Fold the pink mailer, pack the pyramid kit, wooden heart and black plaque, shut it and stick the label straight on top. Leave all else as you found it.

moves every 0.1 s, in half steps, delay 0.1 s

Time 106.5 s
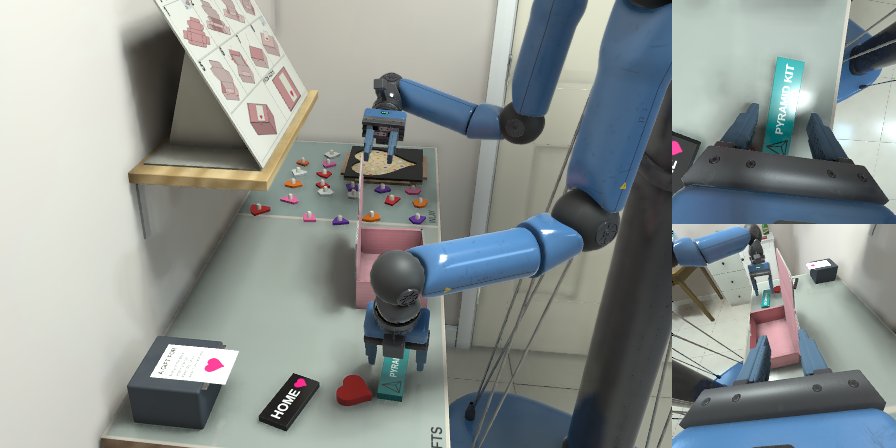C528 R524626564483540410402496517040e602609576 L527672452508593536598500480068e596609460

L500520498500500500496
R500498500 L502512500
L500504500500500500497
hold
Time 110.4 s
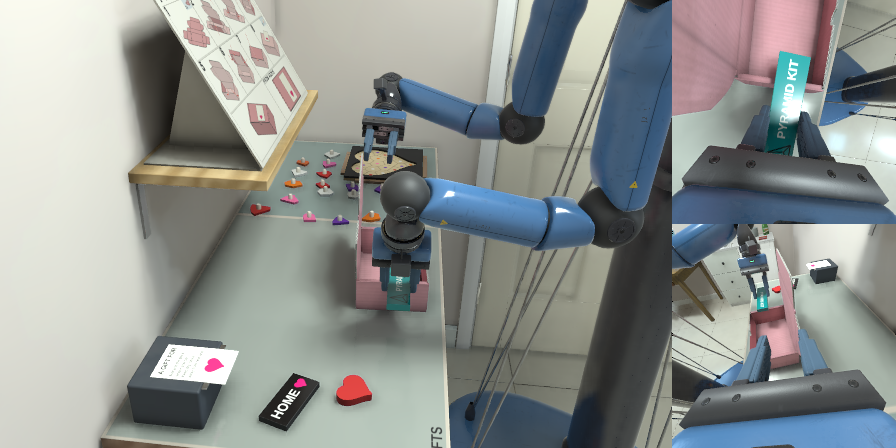C528 R524626564483540410402496517040e602609576 L530655486504593537600499490039e607609463

L505500615
L505506613
L505518605
L502546573
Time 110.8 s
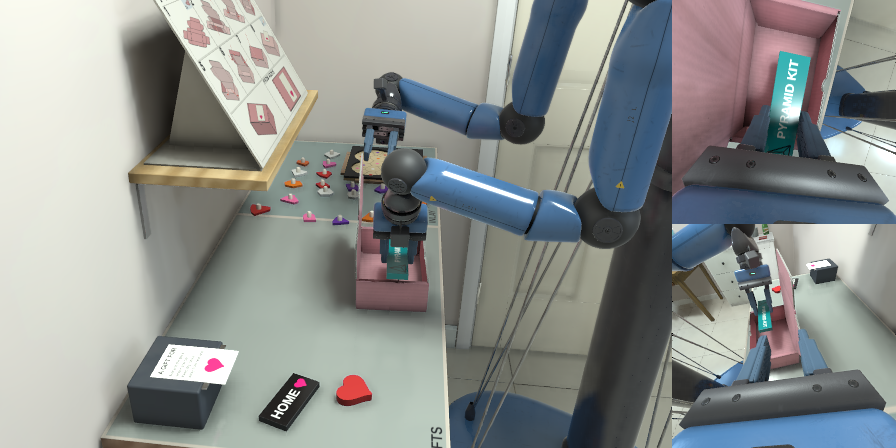C528 R524626564483540410402496517040e602609576 L531656511504593537600499492039e604609464

L500574536
L501574516
L501560506
L500540500
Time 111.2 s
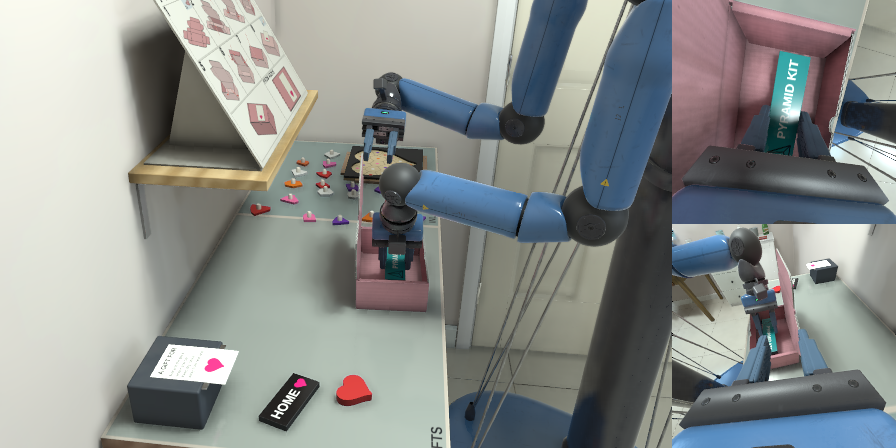C528 R524626564483540410402496517040e602609576 L532669522504593537600499492039e601609465

L500522500500500502513
L500510500
hold
hold
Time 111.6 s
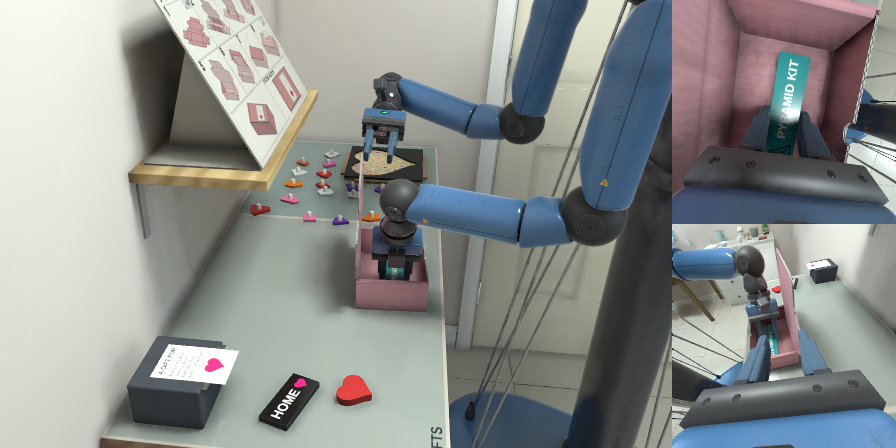C528 R524626564483540410402496517040e602609576 L532675522503593538600500492040e601609465

hold
hold
L501460492
L499424482
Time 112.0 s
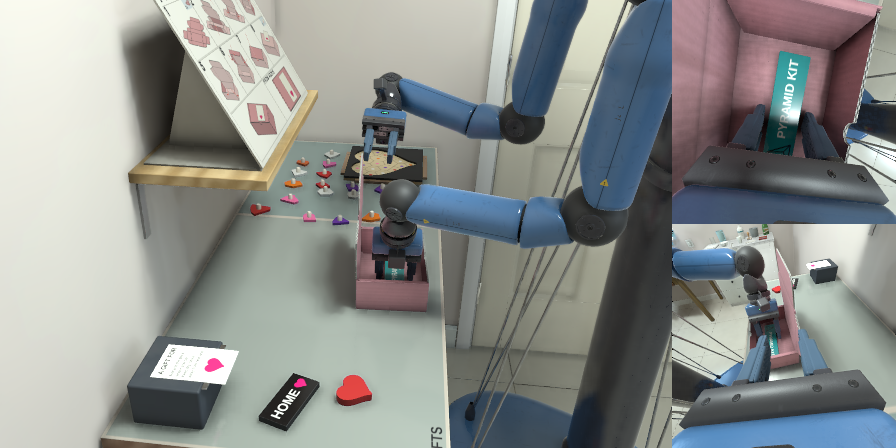C528 R524626564483540410402496517040e602609576 L532674522503593538600500492052e601609465

L499412456
L498418425
L495450397
L494484379
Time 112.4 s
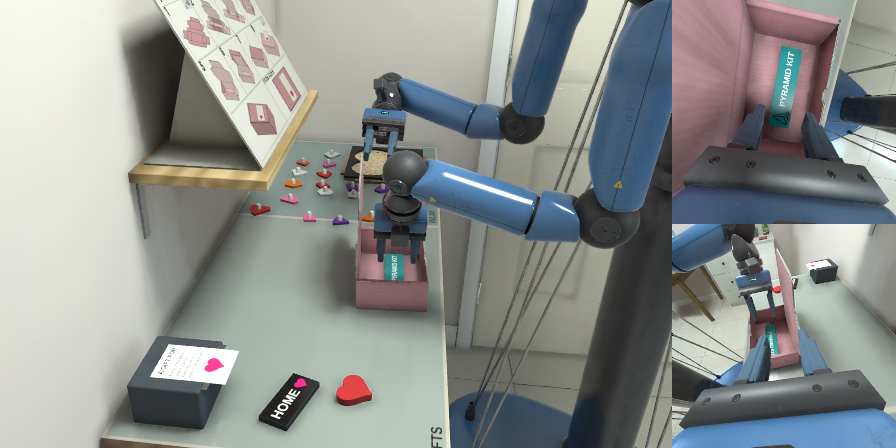C528 R524626564483540410402496517040e602609576 L531656509502593538600501492052e605609463

L495500371
L492504369
L482508371
L471510375498502498524
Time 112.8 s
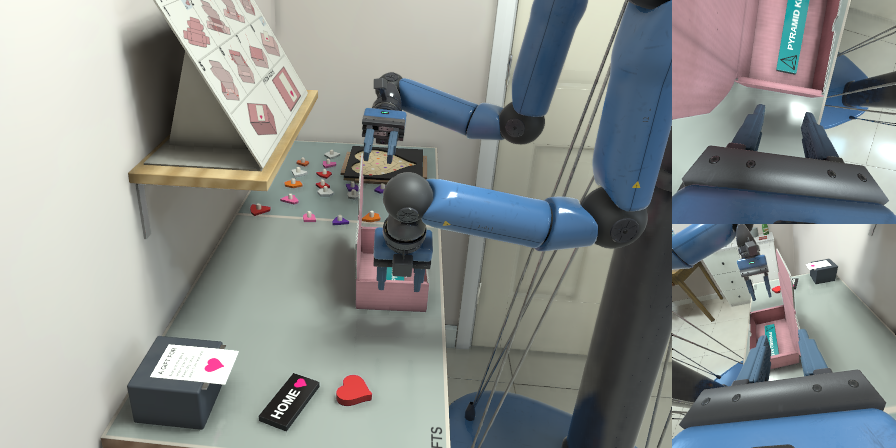C528 R524626564483540410402496517040e602609576 L529656481503592538600500492052e608609464

L448516385494508501500
L426524395490516504500
L417526402488518504500
L413526405488520502500
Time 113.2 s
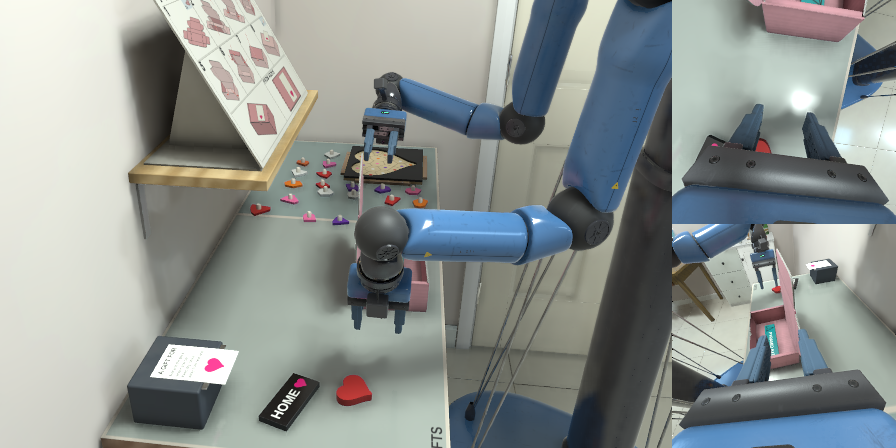C528 R524626564483540410402496517040e602609576 L517660457504594534599501484064e594609461

L411526405488520502500
L413524407488520504500
L415524419490520504500
L421522438490520502500
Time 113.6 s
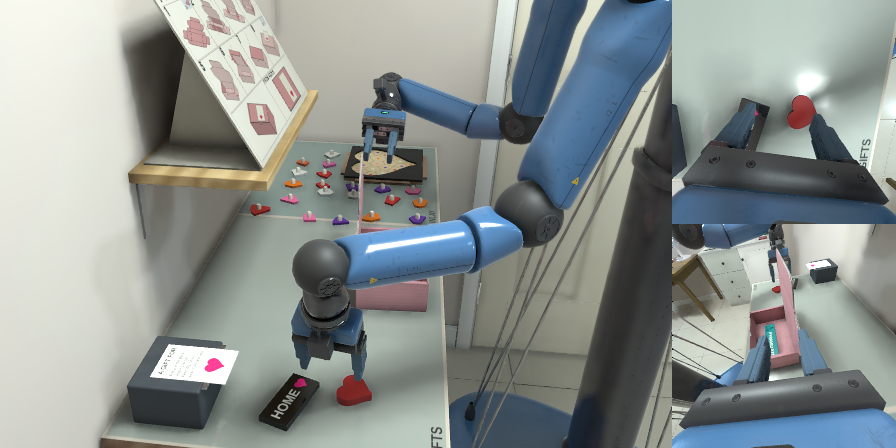C528 R524626564483540410402496517040e602609576 L498666438507596527595501470076e571602451

L431518473490520502500
L443514501490518504500
L469506509492512503500
L490500504
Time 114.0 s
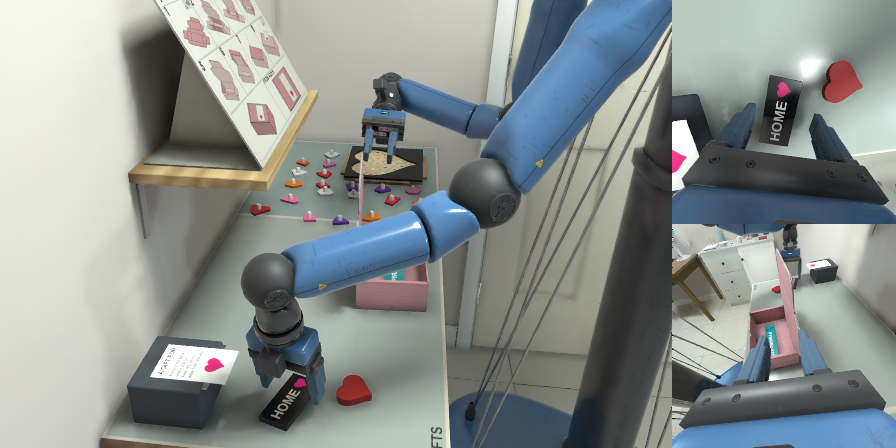C528 R523626564483540410402496517040e602609576 L484670433509598520590500457076e553592446

hold
hold
hold
L500500500
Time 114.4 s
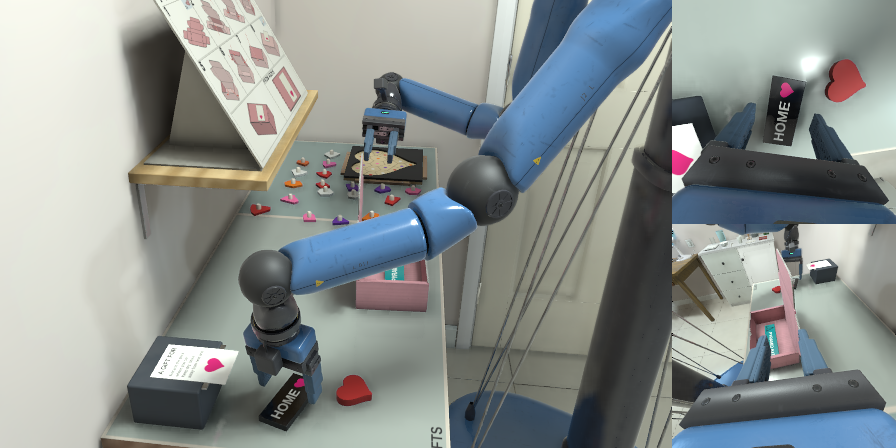C528 R524626564483540410402496517040e602609576 L484669433509598519590500456076e552591446

L500508502500502500500
L500524502500508500500
L500530500500508500484
L500526500500504500500
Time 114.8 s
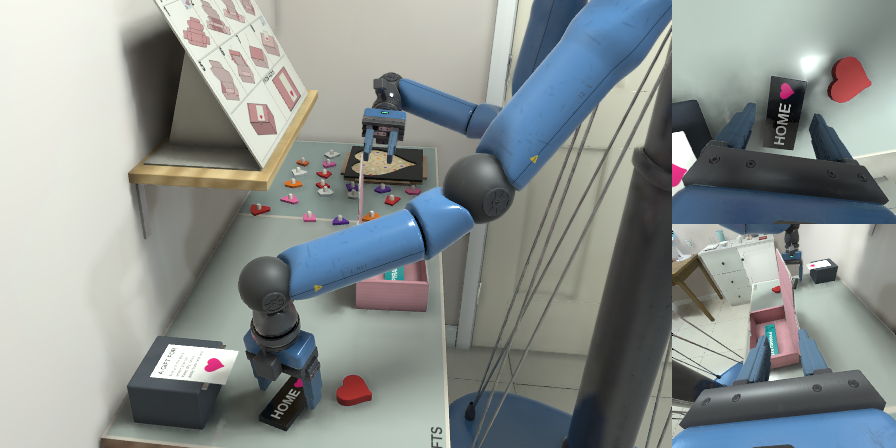C528 R524626564483540410402496517040e602609576 L484673433510598518588500453076e551590446

L502516500
L500506500
hold
hold
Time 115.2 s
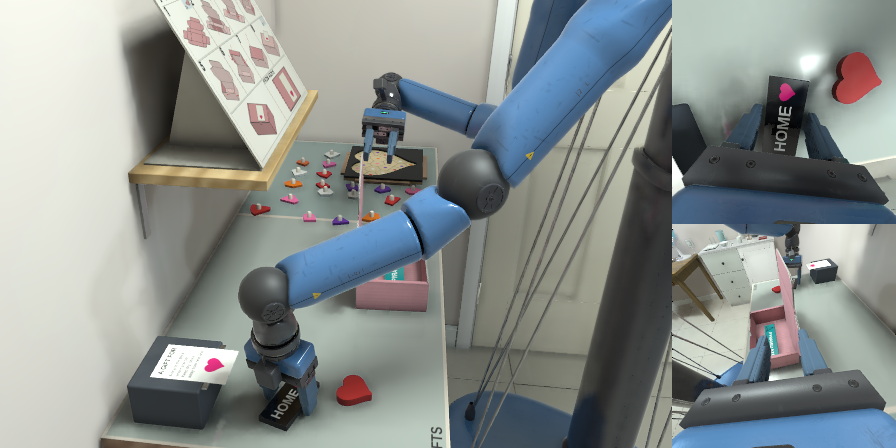C528 R524626564483540410402496517040e602609576 L484676433510598518588500452060e548588445

L502500500500500500460
L502500500500500500460
L500500498500500500460
L500500498500500500490
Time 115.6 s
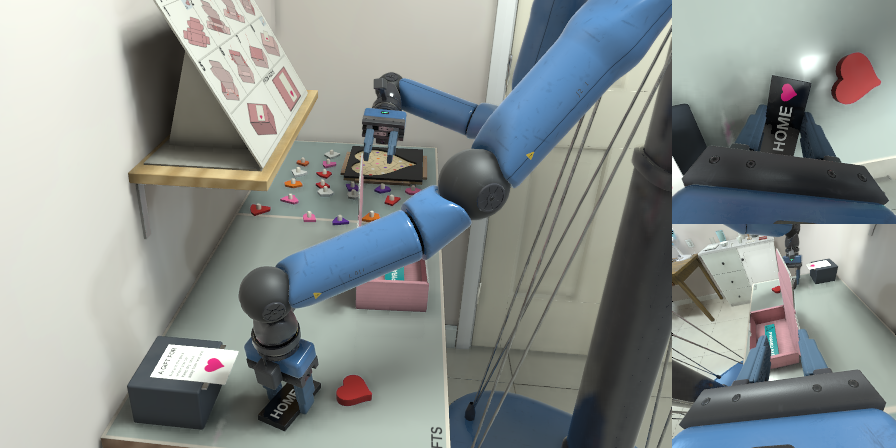C528 R524626564483540410402496517040e602609576 L484676433510598518588500452048e548588445

L500500500500500500490
L500500502500500500490
hold
hold
hold
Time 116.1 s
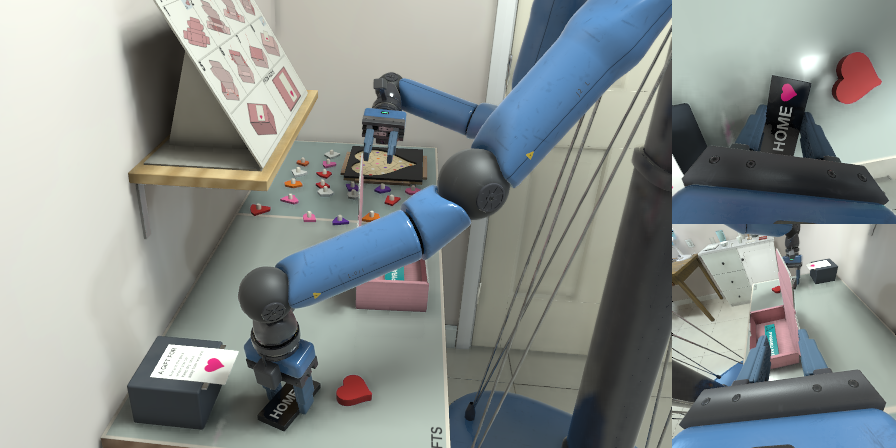C528 R524626564483540410402496517040e602609576 L484676433510598518588500452048e548588445

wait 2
L509474494
L525450492
L551454504500492500500
L575466522500486500500
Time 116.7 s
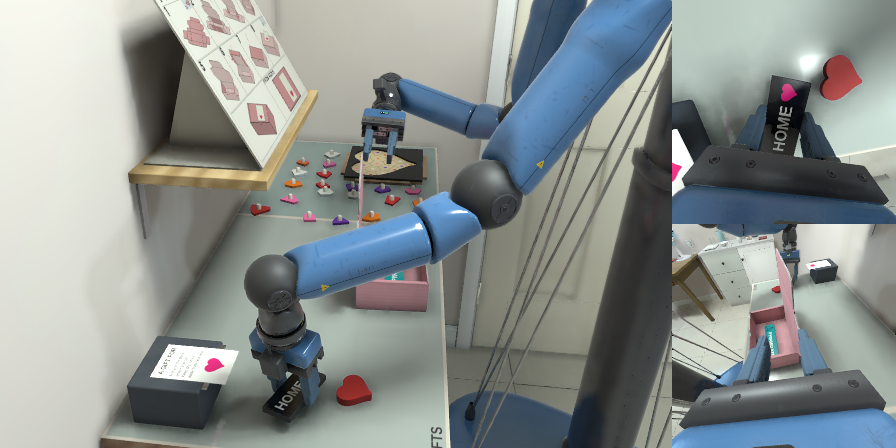C528 R523626564483540410402496517040e602609576 L487669432509598518588500453048e554592446

L585472547500482500500
L587472569500480498500
L587472581500478498500
L587472585502476500500
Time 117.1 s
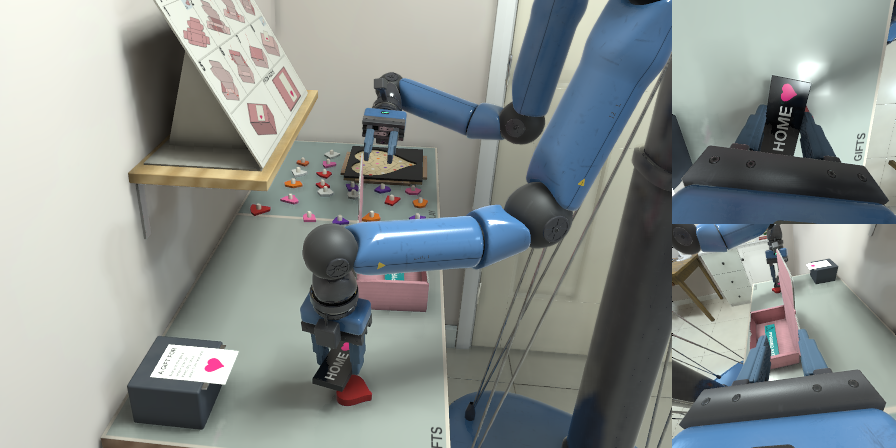C528 R524626564483540410402496517040e602609576 L506663444507598519594500466048e575604455

L587472585502478500500
L587474585502478498500
L572478593502478498500
L550484607502478500500
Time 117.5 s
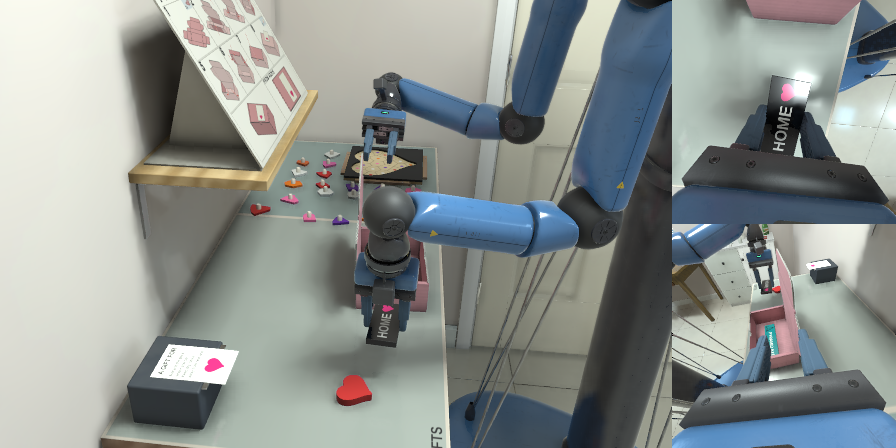C528 R524626564483540410402496517040e602609576 L524657462504598520599500483048e598609462

L528492617502484500500
L512496622502492500500
L507498625
L505498625
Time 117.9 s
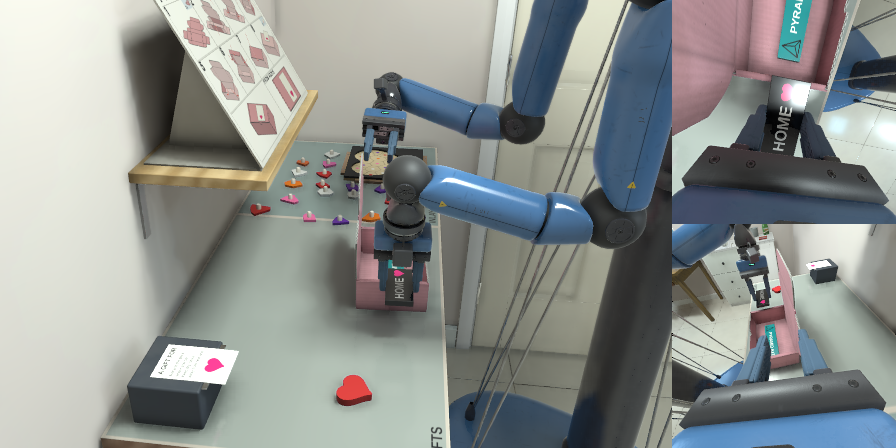C528 R524626564483540410402496517040e602609576 L530656487502598520600500492048e607609463

L505498625
L504498623
L505520605
L503550579
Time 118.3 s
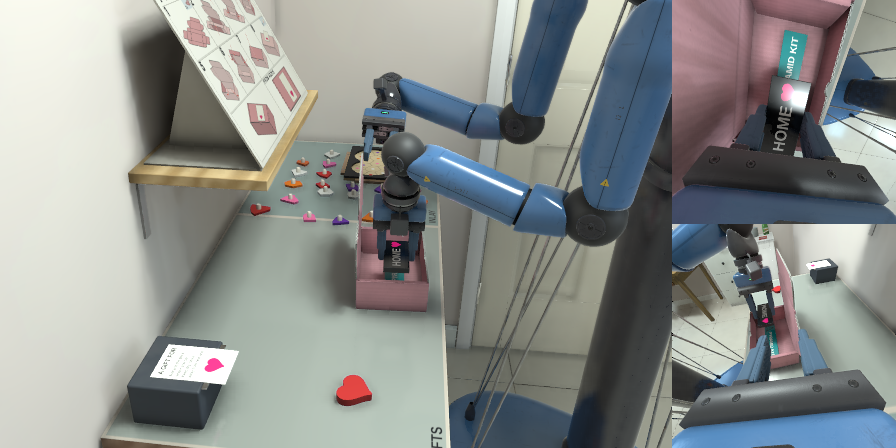C528 R524626564483540410402496517040e602609576 L531656514501598520600500492048e601609465

L502566546
L501564520
L501546506
L500526502502500500513
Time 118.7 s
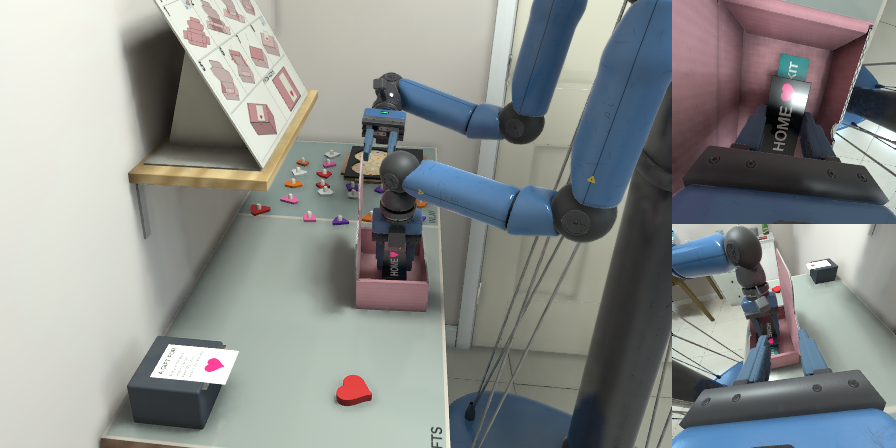C528 R524626564483540410402496517040e602609576 L531670522502598520600500492048e598609467

L500512500
L500504500
hold
hold
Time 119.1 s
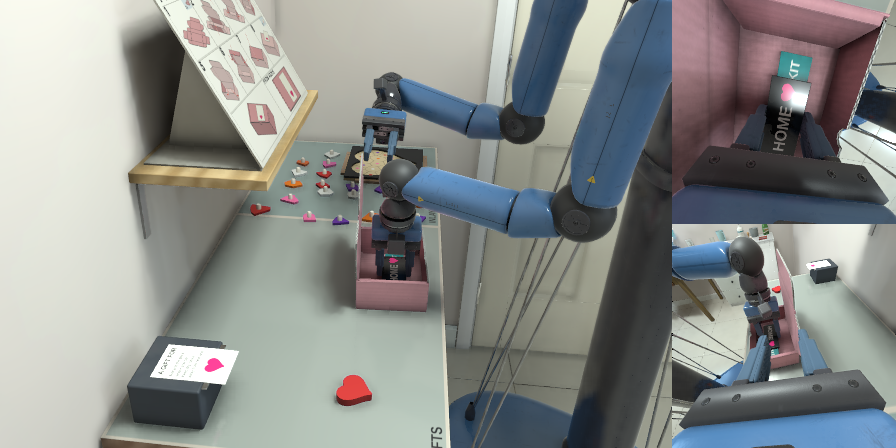C528 R524626564483540410402496517040e602609576 L531672522502598521600500492055e598609468

hold
hold
hold
L501466492
L501432480
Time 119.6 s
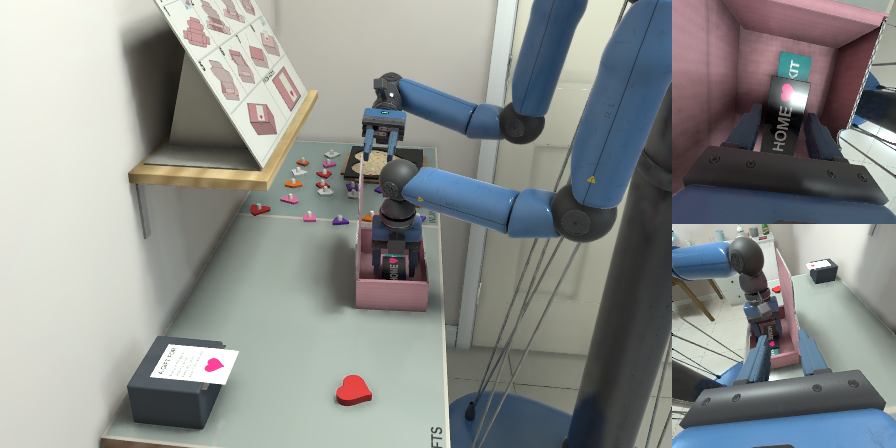C528 R524626564483540410402496517040e602609576 L531671522502598521600499492061e598609468

L498422454
L498432425
L496460401
L495488385
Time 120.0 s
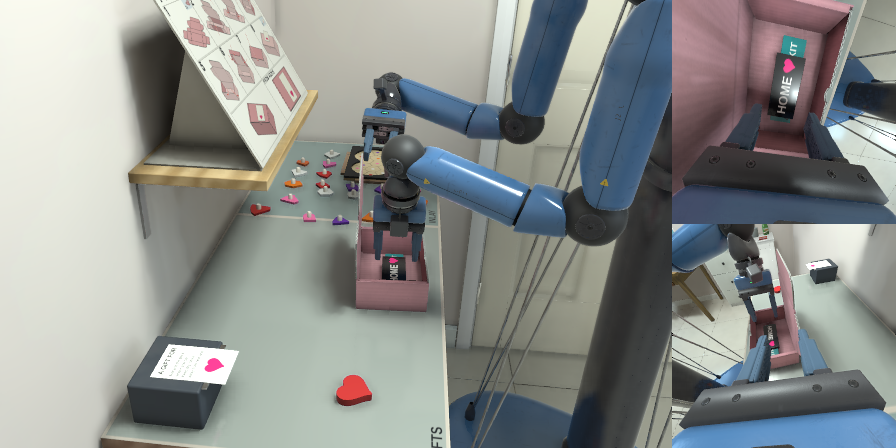C528 R524626564483540410402496517040e602609576 L531656510502598522600500492061e601609465

L494500379
L494504379498500500522
L492506382500498500500
L486508383502494500500
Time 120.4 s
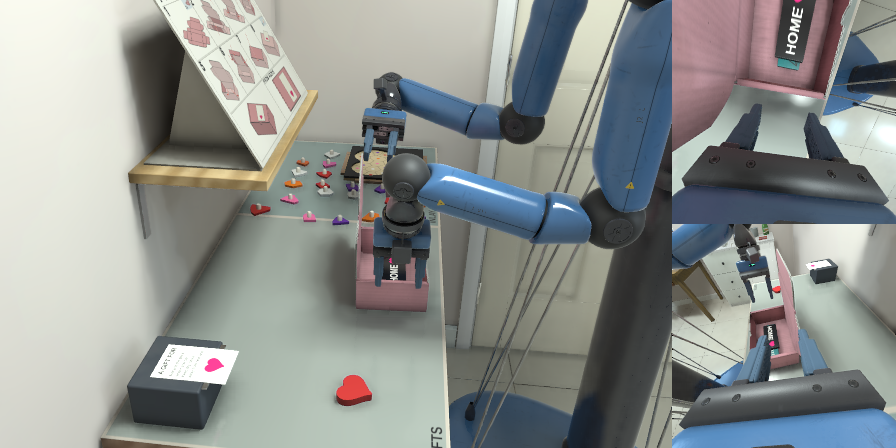C528 R524626564483540410402496517040e602609576 L529656484502598522600500492061e607609463

L473512385504492501500
L459516389508490501500
L450520393508488501500
L446524394508488501500
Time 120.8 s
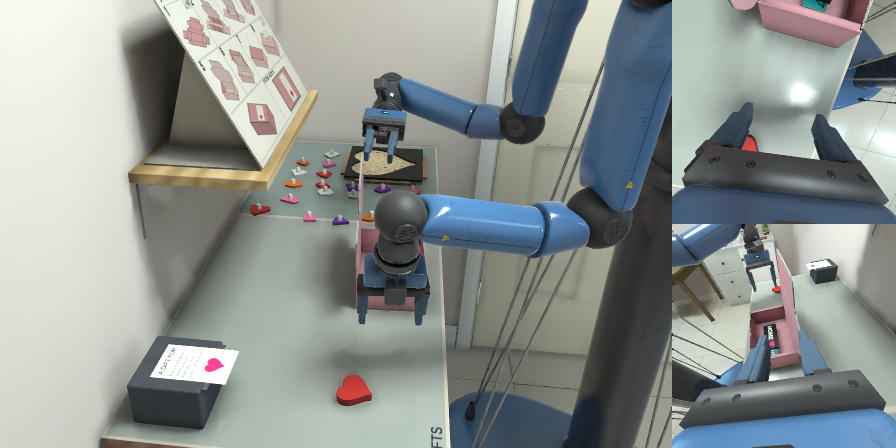C528 R524626564483540410402496517040e602609576 L523658460500596528600500499083e602609463

L448526405508490501500
L454530420508490501500
L466536445508488501500
L479538469508488499500
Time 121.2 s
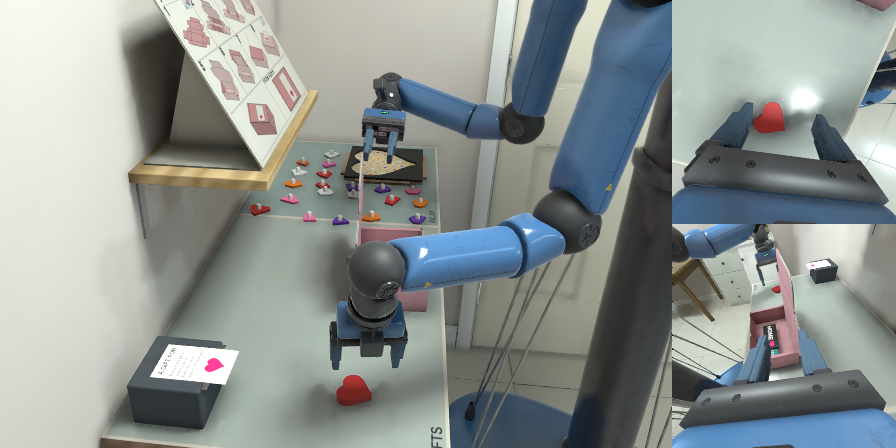C528 R524626564483540410402496517040e602609576 L512665441497594535600500507083e587608456

L490524488
hold
hold
hold
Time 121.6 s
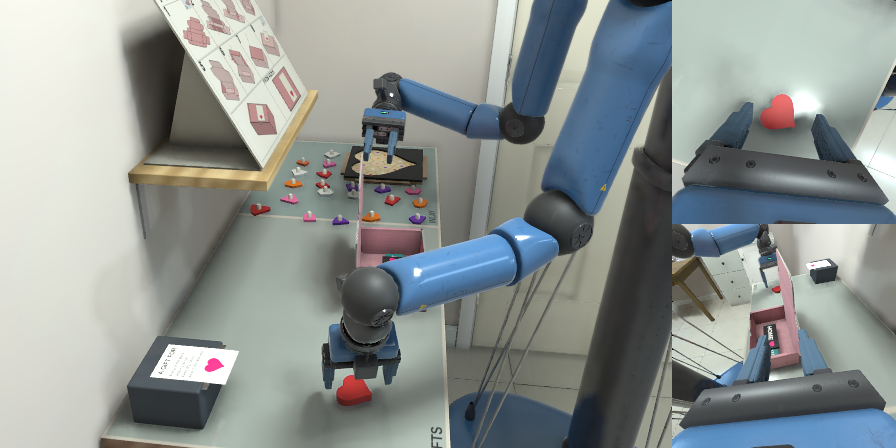C528 R524626564483540410402496517040e602609576 L510669438496593537599499511083e583606453

L495516497500500502500
L489532494500500502484
L491532495
L496522499
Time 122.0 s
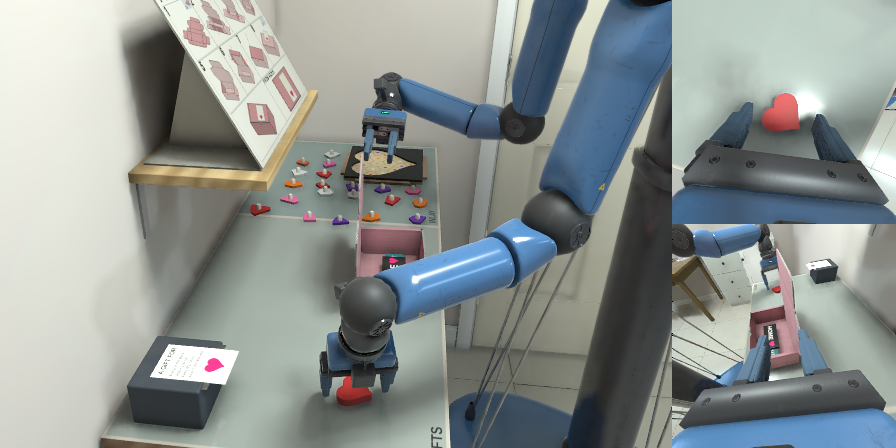C528 R524626564483540410402496517040e602609576 L509673437496593537599500511082e582606452

hold
L502502500
L502500500500500500460
L502500500500500500460
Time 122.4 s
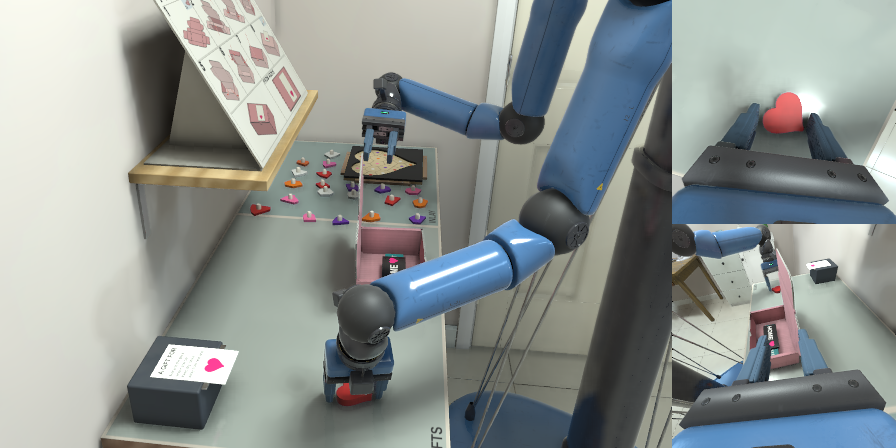C528 R524626564483540410402496517040e602609576 L509675437496593537599500511060e581606451

L500500500500500500460
L500500500500500500490
L500500500500500500490
L500500500500500500490
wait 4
L500470502
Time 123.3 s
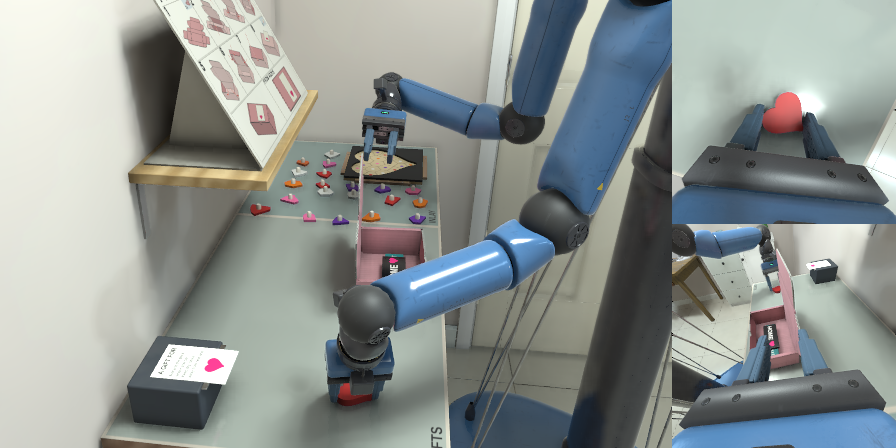C528 R524626564483540410402496517040e602609576 L509675437496593537599500511055e581606451

L503442506
L521434527500504500500
L539440554500510500500
L555454576500512500500
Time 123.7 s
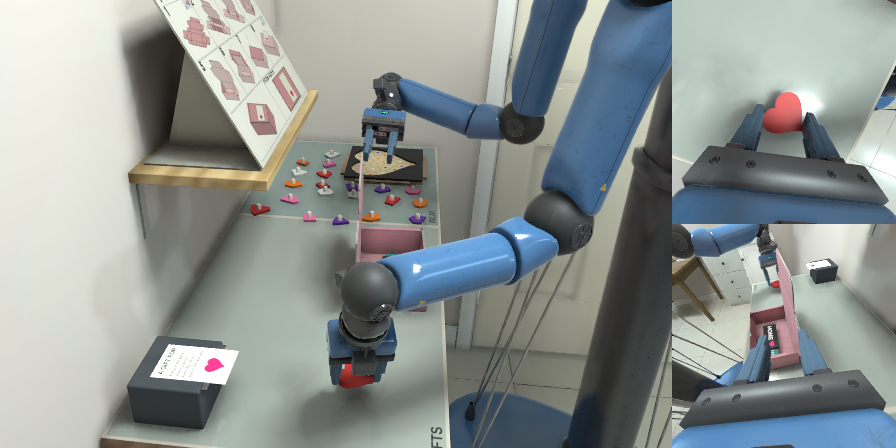C528 R524626564483540410402496517040e602609576 L510666440496593537599501510055e584607454

L563468587502510500500
L564476593502510498500
L559478596502512498500
L543484602502512500500
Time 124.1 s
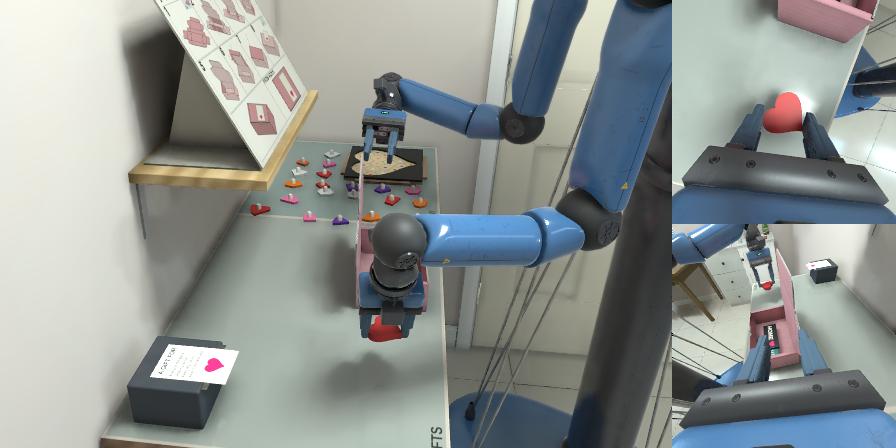C528 R524626564483540410402496517040e602609576 L523658458499593537600500502055e599609462

L526492607502510500500
L513496613502508500500
L507498616502506500500
L505498615
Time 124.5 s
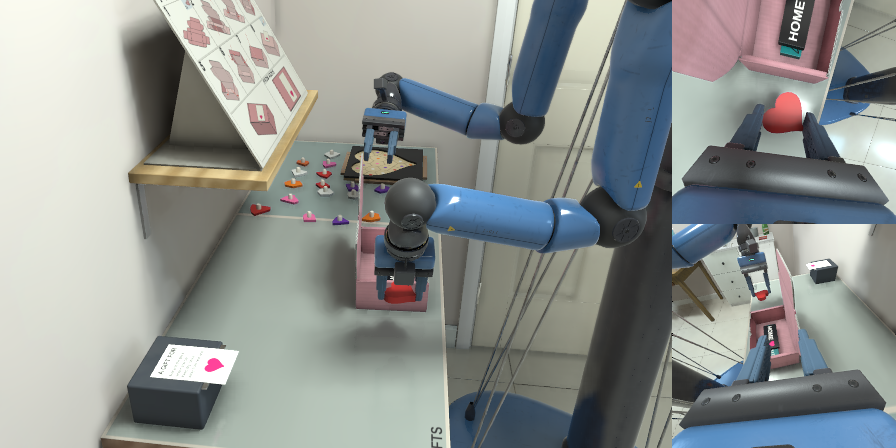C528 R524626564483540410402496517040e602609576 L530655481502593536600500494055e608609464

L505498615
L503498615
L502502611
L504522595
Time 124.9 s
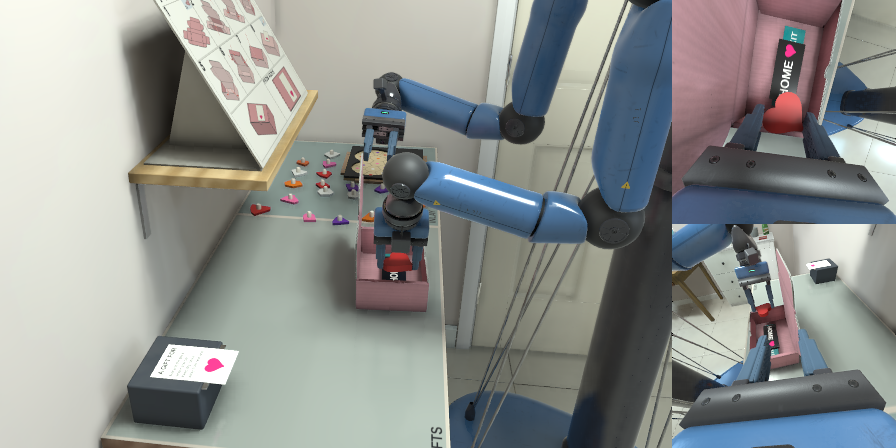C528 R524626564483540410402496517040e602609576 L531655506502593536600500493055e606609463

L502544573
L503556542
L501554516
L501538504
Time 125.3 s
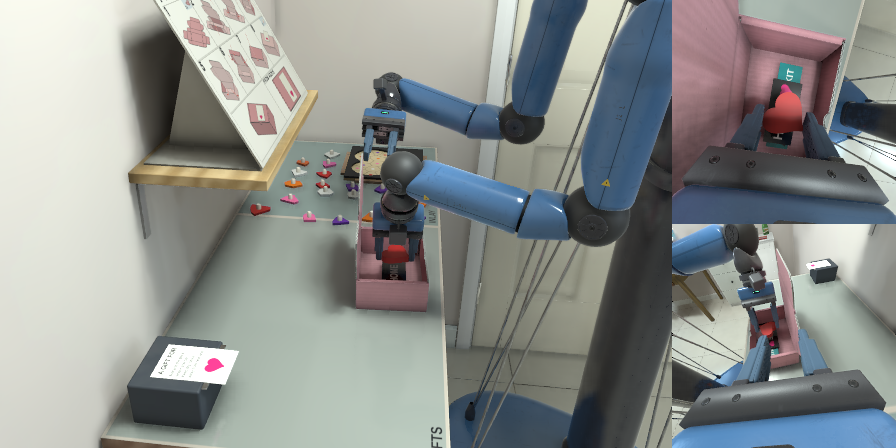C528 R524626564483540410402496517040e602609576 L531663522503593537600500493055e602609465

L500522500500500500513
L500510500
hold
hold
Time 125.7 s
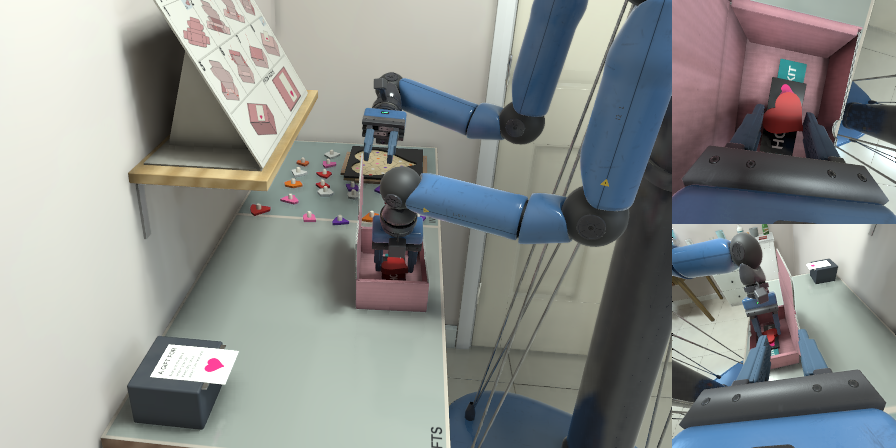C528 R524626564483540410402496517040e602609576 L531669522503593537600500493055e601609465

hold
hold
hold
hold
L501466492502500500500
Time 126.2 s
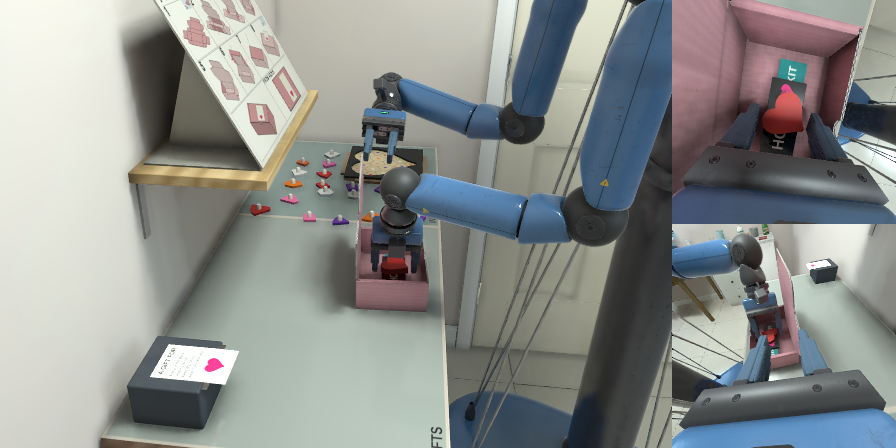C528 R524626564483540410402496517040e602609576 L531669522503593537600500493068e601609465

L503434479502500500460
L523442456502500502460
R497496496498498500500 L548466435504500499460
R477478482488494498500 L563492429504500499462
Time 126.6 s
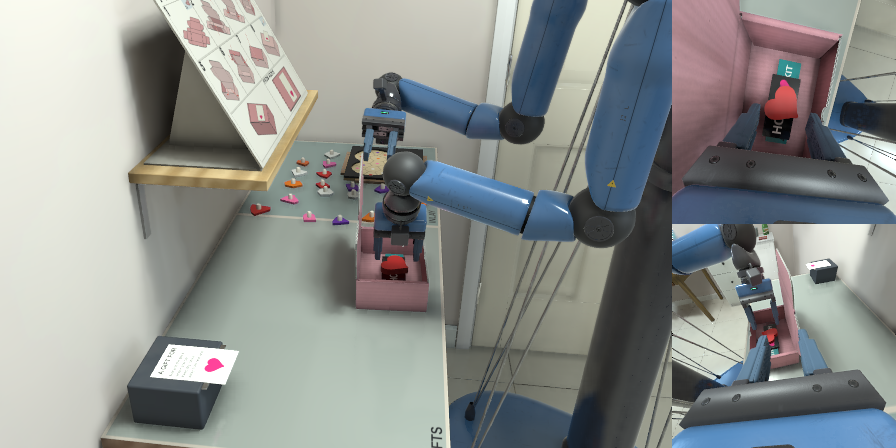C528 R524626564483540410402496517040e602609576 L533659517502592538600501493058e605609463

R456462467477490498500 L563512439504500499500
R457466448471488497500 L538536475504500499500
R467478435469488497490 L514552510
R481490432479494497500 L503548520
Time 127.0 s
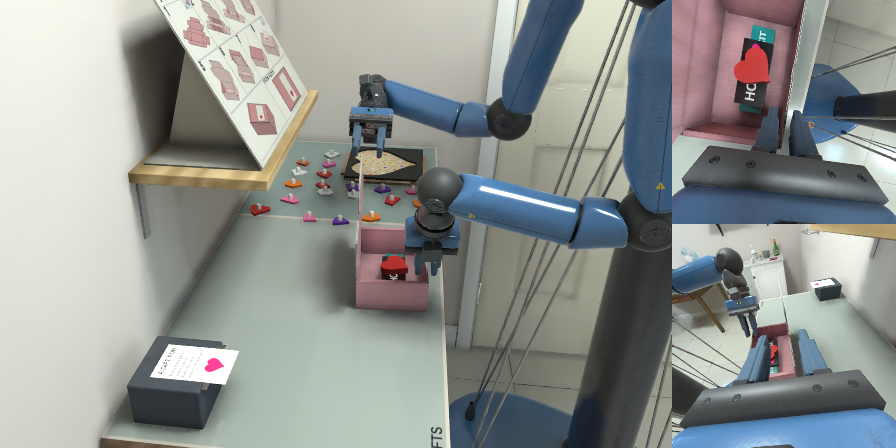C528 R517620557490526404401499510040e594608579 L545661506502591542600501493020e620608459

R492496439492498499476 L501532516500500500480
R500498453 L501516508502500500500
R501498467500500502466
R499500484
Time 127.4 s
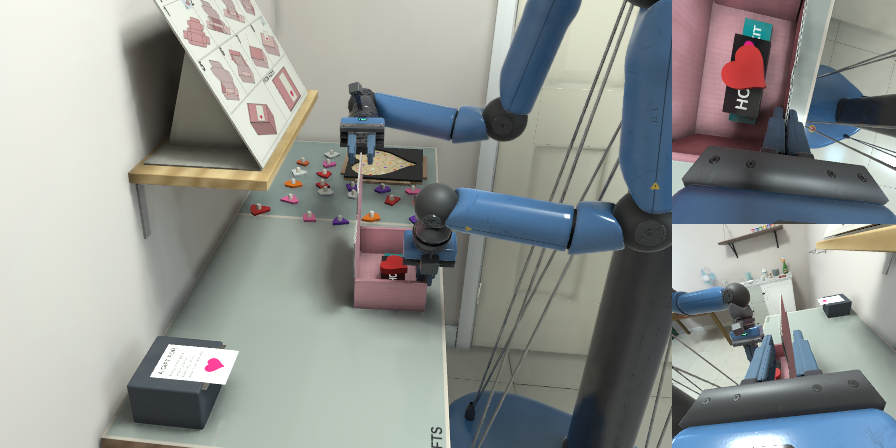C528 R514619544494517402400501507020e594608577 L545668509502591542600501493007e619608459

hold
R500502500
R502502500501500504500
R512502498502500526500 L502506500
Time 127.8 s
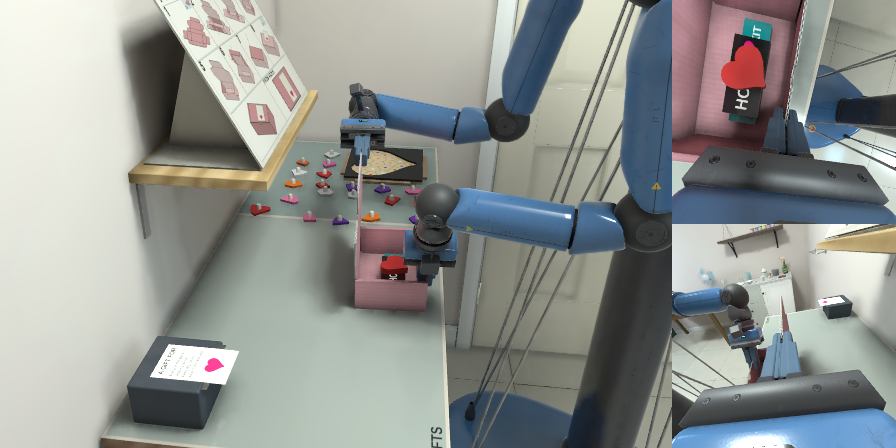C528 R514618542493517402400501507002e594608576 L545668509502591542600501493007e619608458

R522504498505500554500 L502508500
R526510498507500576500
R526514498507500588500
R524520498508500594500
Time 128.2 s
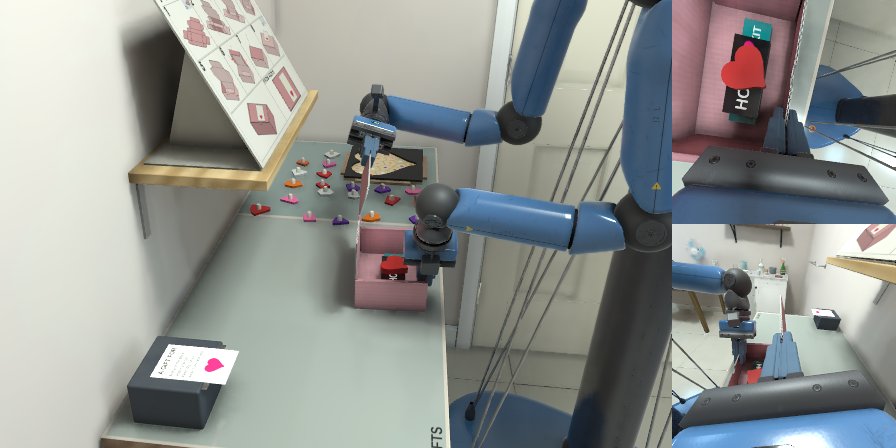C528 R518619542487516402406466507002e601609574 L545668509502591542600501493007e619608459

R520526499508500598500
R516530499508500598500
R512532498508500596500
R506534499508500594500
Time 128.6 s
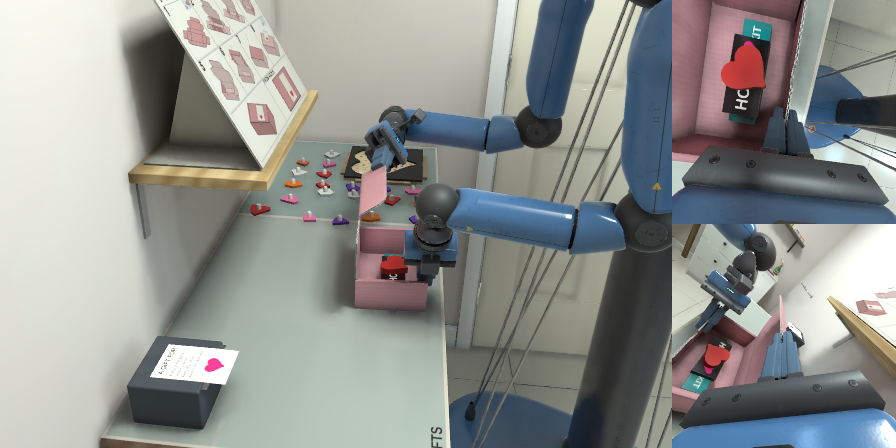C528 R523624541478508403452412504002e611609571 L545668509502591542600501493007e619608459

R500534500509500592500
R496532501508500584500
R492528499508502574500
R492520499506502558500
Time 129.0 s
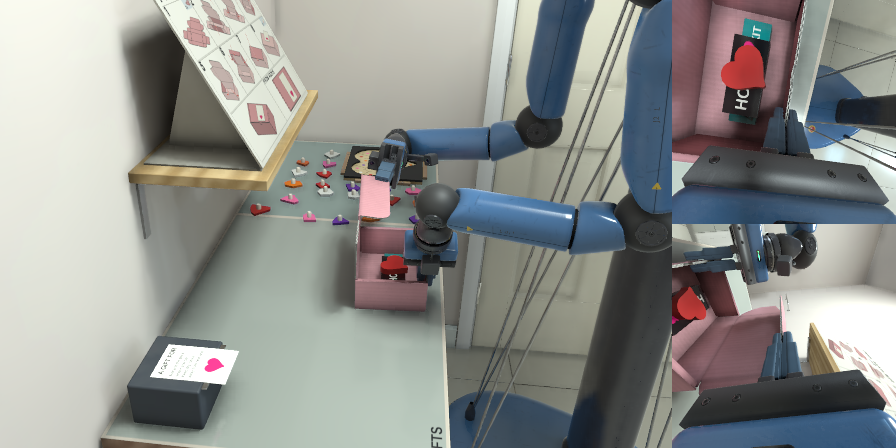C528 R524630541476496403519402500002e609609572 L545668509502591542600501493007e619608458

R492514499505502540500
R496506501503502516500
R500498500500502488500
R502486500499502456500
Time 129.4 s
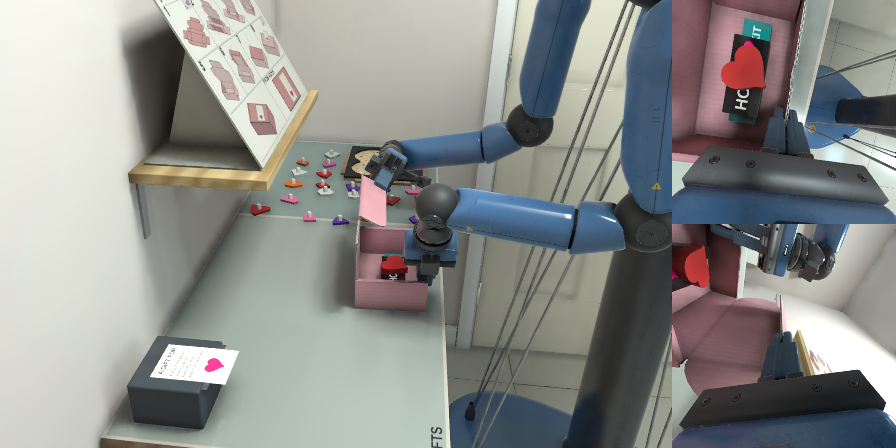C528 R523633541478491403547412497002e606609573 L545668509502591542600501493007e619608458

R504478499496500430500
R502472500494500416500
R500472500496500414500
R496476499496500426500
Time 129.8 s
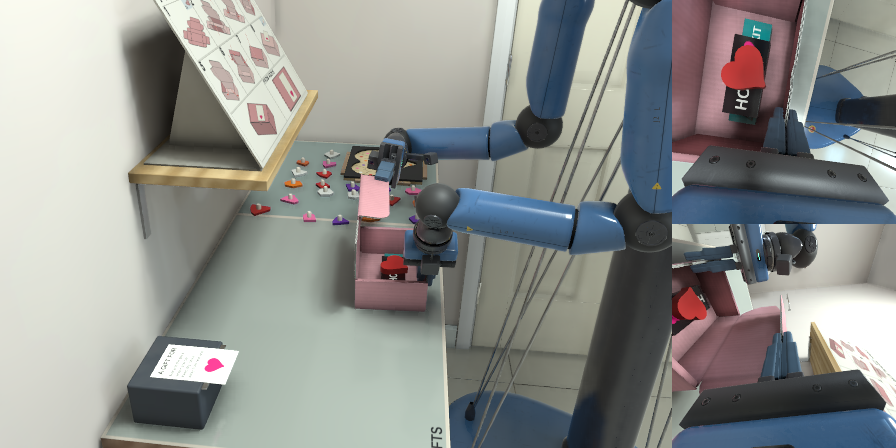C528 R524629541476499403502400500002e611609571 L545668509502591542600501493007e619608458

R494482499496500442528
R494490499499500468500
R498498500500500490500
hold
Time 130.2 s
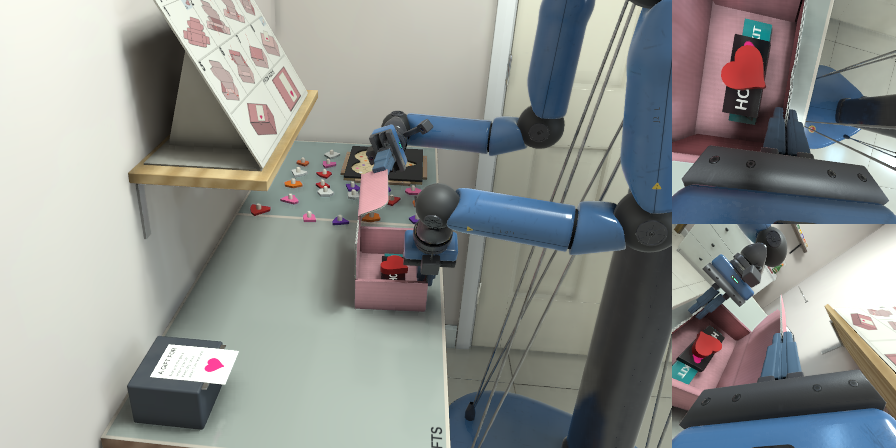C528 R523624541477507403460408503002e611609571 L545668509502591542600501493007e619608458

hold
R498500500500500500500
hold
hold
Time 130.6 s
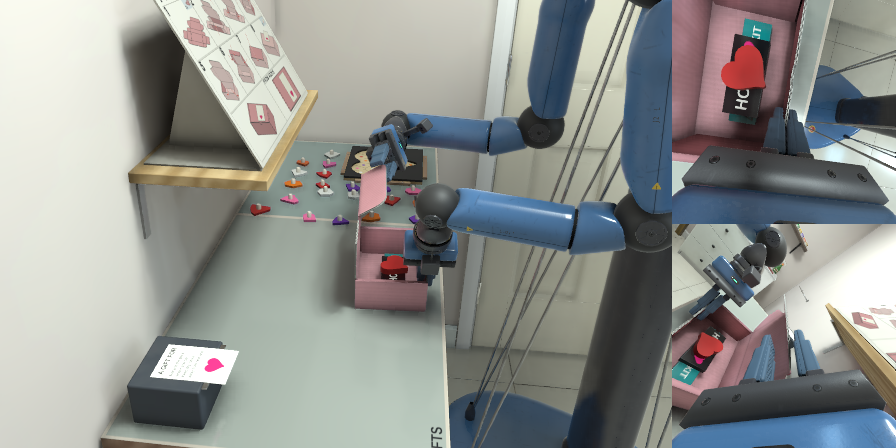C528 R524625541477507403459409503030e611609571 L545668509502591542600501493007e619608458

R498500502
R499498516499500492500
R500496535499500484500
R500494559499500482500
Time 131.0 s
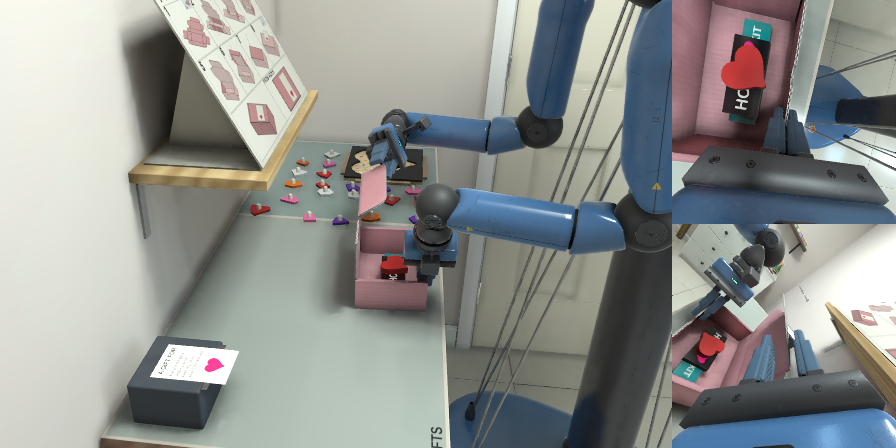C528 R523624544477508403456410503030e610609571 L545668509502591542600501493007e619608458

R496498576498500478526
R477512579502500461500
R455528570505500442500
R438544555507502434500
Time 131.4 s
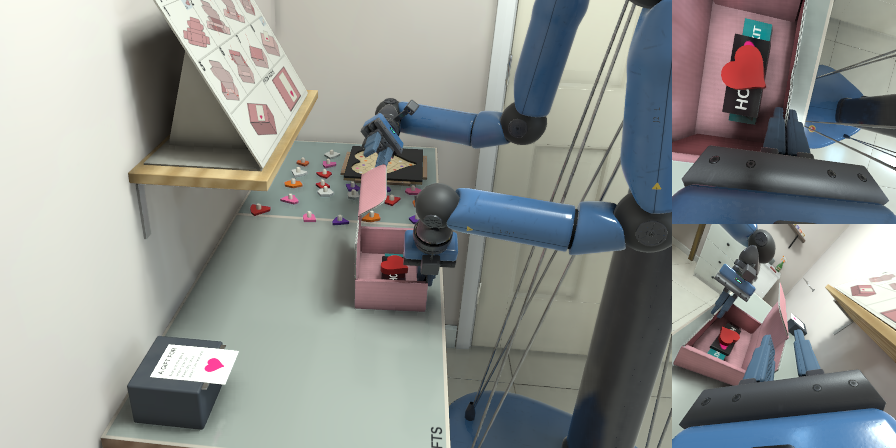C528 R520626560480513403435424503035e603609576 L545668509502591542600501493007e619608459

R427554539509504434500
R423560513509506434500
R429560490511508433500
R456550467513510435500
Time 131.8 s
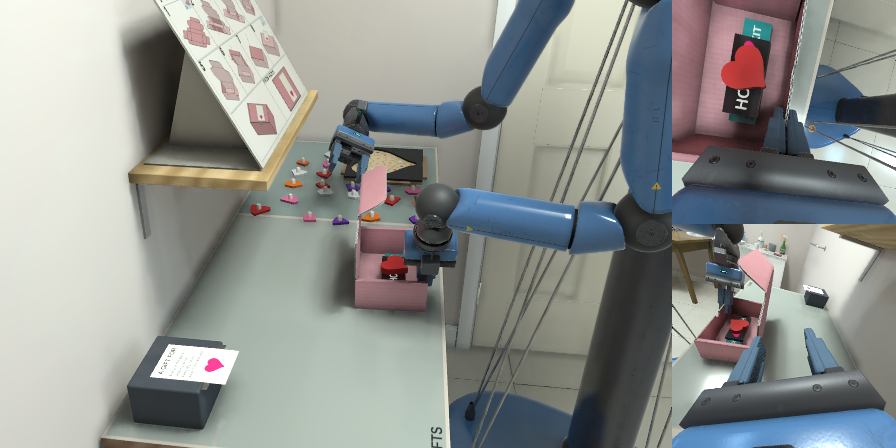C528 R505638566488527405406466502056e583604586 L545668509502591542600501493007e619608458

R483536456514512441500
R497520468508508464500
R500504490504504487500
R498500500
